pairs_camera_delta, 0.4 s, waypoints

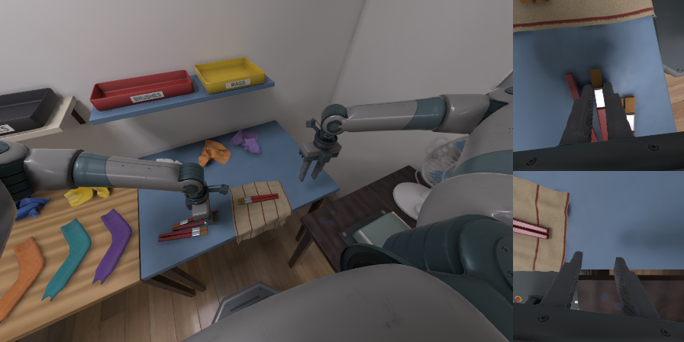R 207 23 691, -7 66 74, 96 -15 23, 46. L -182 190 672, 0 65 76, 25 73 -63, 16. Base. Head -23 49. Camera 651, 0 -65 -76

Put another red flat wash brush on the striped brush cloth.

R: position x=+0 y=+0 z=+0 | L: position x=+1 y=-7 z=-8 grip=-7
